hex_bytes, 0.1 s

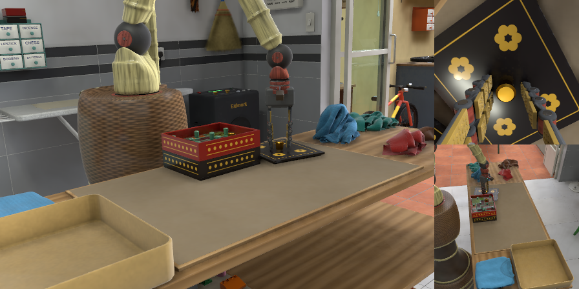R 195 350 1428, -1 100 0, 100 1 -8, 41. Base. Camera 398, -1 24 97, 100 4 0

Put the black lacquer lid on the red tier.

800800800800800800FD5800800800
